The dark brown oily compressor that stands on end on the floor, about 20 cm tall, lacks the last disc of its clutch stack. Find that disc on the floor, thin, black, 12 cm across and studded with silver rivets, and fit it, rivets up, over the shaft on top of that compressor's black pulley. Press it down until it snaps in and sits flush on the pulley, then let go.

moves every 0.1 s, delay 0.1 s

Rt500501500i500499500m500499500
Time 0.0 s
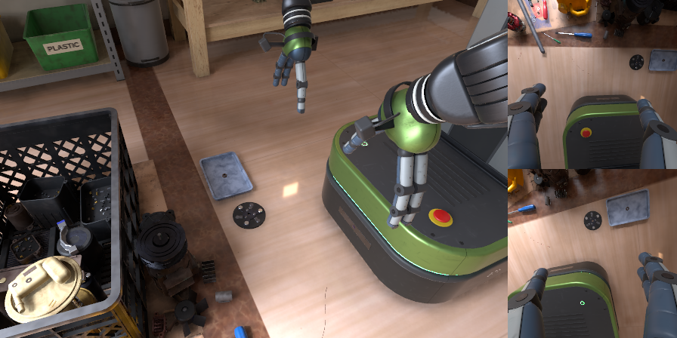C544 R522605425493599488475510596126t500425646i512574647m488574647e595507447 L545591338485599503470493595126t500575645i512426647m488426647e634507349

R499498501501498502500t500509500i500491500m500491500 L499498500500500501500
R497495501502495504500t500512500i500488500m500488500 L497495499500500503500
R495490502504490507500t500511500i500489500m500489500 L493490498499500505500
R493486502505486510500t500510499i500490499m500490499 L490485497499500507500
R492484502506484512500t500511500i500490500m500490500 L487480496498499509500
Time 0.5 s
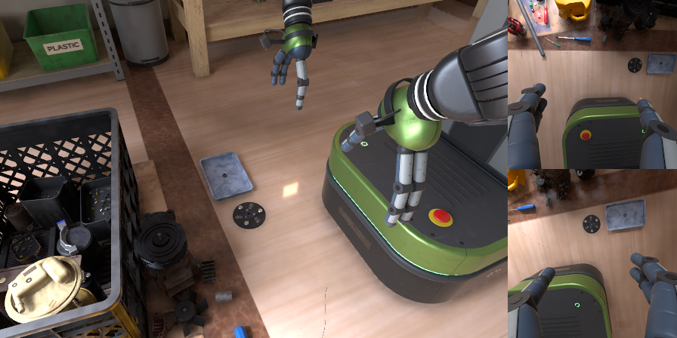C544 R520602426486599491464504593105t500438646i512560647m488560647e597506447 L543588338480598502471492595126t500575645i512426647m488426647e635507350

R491483501507484512500t500505500i500497500m500497500 L486477496498499510500
R489482501507484512500t500520501i500485501m500485501 L485475496498499511500
R489481500507483513500t500504500i500497500m500497500 L485474496498500511500
R489481500506483513500t500519499i500485500m500485500 L486473496499500512500
R488480499506483513500t500493499i500503499m500503499 L487472496499499512500
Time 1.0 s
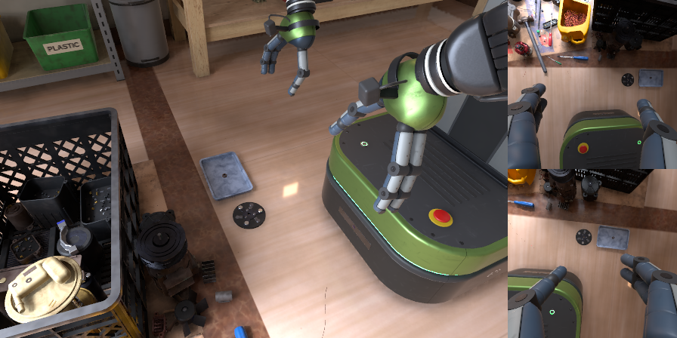C544 R515594426469595495442485580077t500454646i512548647m488548647e601505448 L536576336464593499471490595126t500575645i512426647m488426647e639506351

R488479499507483512500 L488471496498499512500
R488478498507483512500 L489471496498499512500
R488478497507483512500 L490470496498499511500
R488477496507483513500i500502500m500502500 L491470496498499511500
R488477495507483513500 L491469497498500512500
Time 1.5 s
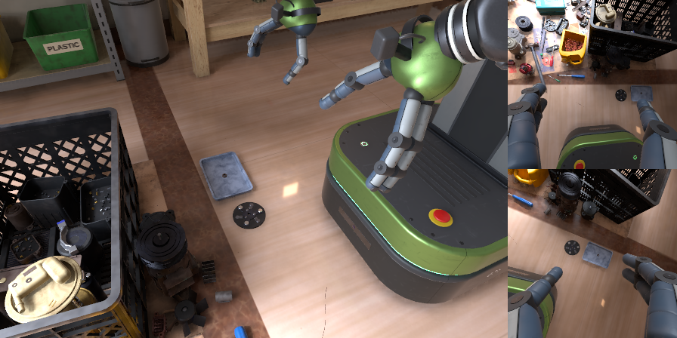C544 R509585425454589494429467562087t500447646i512551647m488551647e604505450 L531564334450586496472488595126t500575645i512426647m488426647e642506353

R488476494506484513500 L493469498498500512500
R488475493506484512500 L494468498498499512500
R489474493506483512500 L495468498498499511500
R489474492507483513500 L496468498499499511500
R489474491507483513500 L497468499499500511500
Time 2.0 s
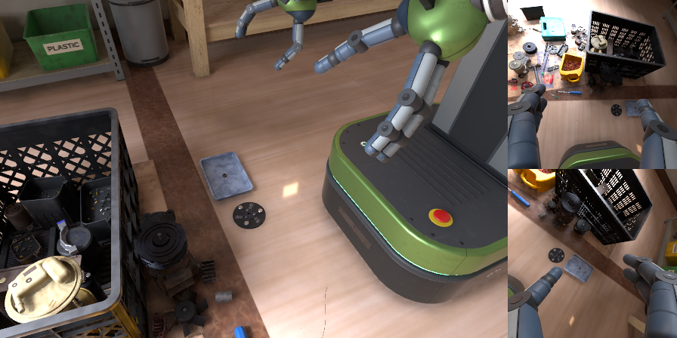C544 R503574422440579488424448538088t500447646i512552647m488552647e606504452 L527550332435576492473487595126t500575645i512426647m488426647e646504355

R490473490507483513500 L497467499498500511500
R491472490507483513500 L499468499498500511500
R491472489506484513500 L499469499498499510500
R491471488506484512500 L500471500499499510500
R493474488506485511500 L501476500499499508500
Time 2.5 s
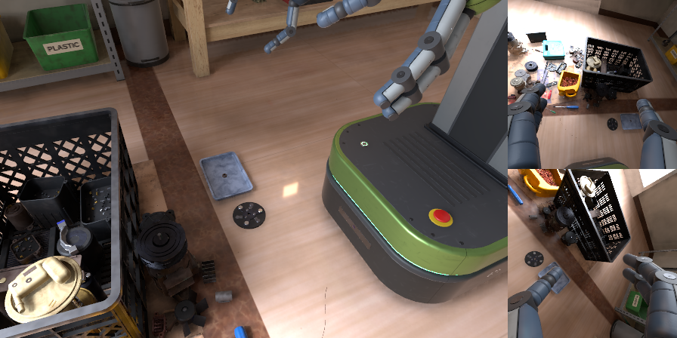C544 R498560416428566477431428510088t500447646i512552647m488552647e608503455 L526534332423563490475485596126t500575645i512426647m488426647e651503358

R495478490505487510500 L501482500499500506500
R497485493503491507500 L501488500499500504500
hold
hold
R500499500
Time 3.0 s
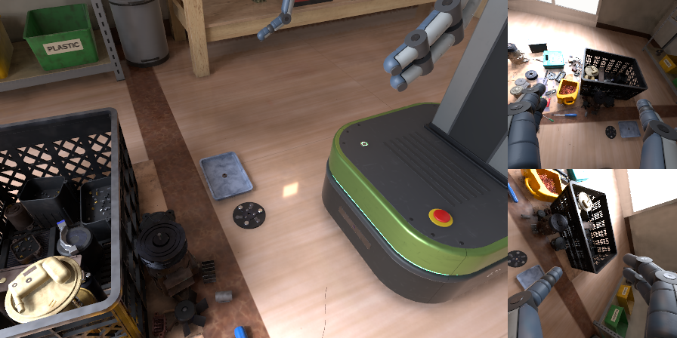C544 R497554413426560470437422498088t500447646i512552647m488552647e609503456 L526529332420558489475485596126t500575645i512426647m488426647e653502359

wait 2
R500500500 L500501500
R500503500e500503500 L500503500e499503500
R500507500e500507500 L500506500e499507500
R501511500e500512500 L501510500e500512500
R501514500e500516500 L501514500e500516500
R501518500e500519500 L501518500e500519500
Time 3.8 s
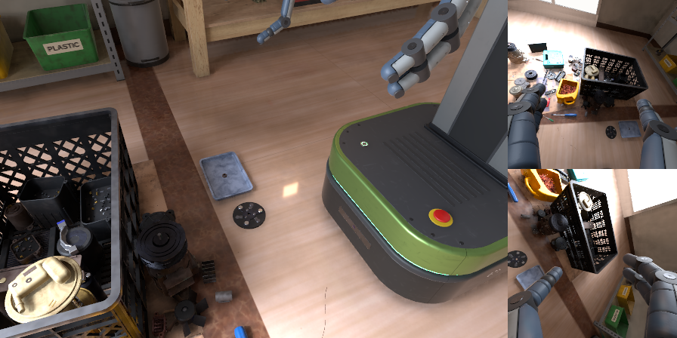C544 R496556413426560470437422498088t500447646i512552647m488552647e609505456 L526531332420558489476485596126t500575645i512426647m488426647e653504359

R500521500e500522500 L500522500e500522500
R500525500e500524500 L500525500e500524500
R500528500e500525500 L500528500e500525500
R500530501e500525500 L500530500e500525500
R500528501e500525500 L500527500e500525500
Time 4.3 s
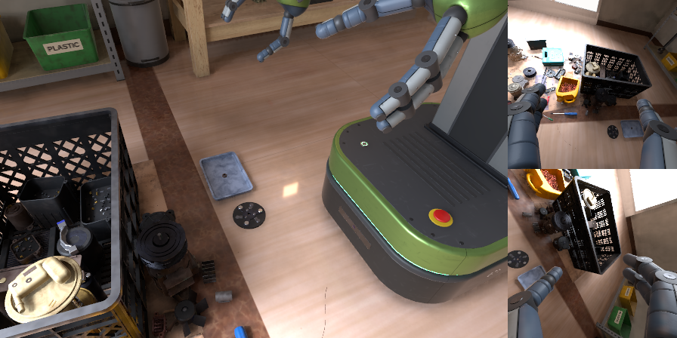C544 R496566413426560470437422498088t500447646i512552647m488552647e609515456 L526542332420558489475485596126t500575645i512426647m488426647e653514359

R501526500e500525500 L501526500e500525500
R501524500e500525501 L501524500e500525500
R501524500e500525501 L501525500e500525500
R500525500e500525500 L500524500e500525500
R500525500e499525500 L500525500e500525500
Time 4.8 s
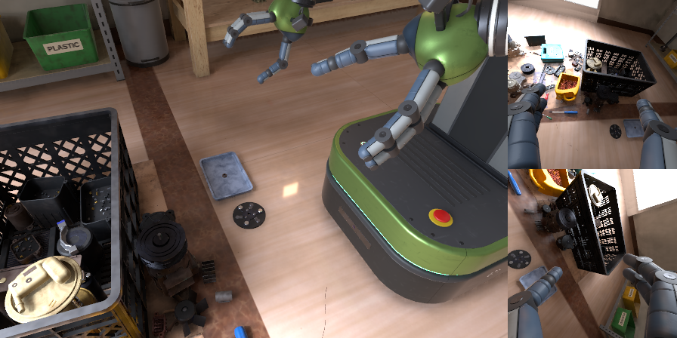C544 R497579413426560470437422498088t500447646i512552647m488552647e609526456 L526554332420558489476485596126t500575645i512426647m488426647e653525359

R500524500e499525500 L500524500e500525500
R500524500e500525500 L500525501e500525500
R500524500e500525500 L501524501e500525500
R500525500e500525500 L501525500e500525500
R500524500e500525500 L501524500e500525500
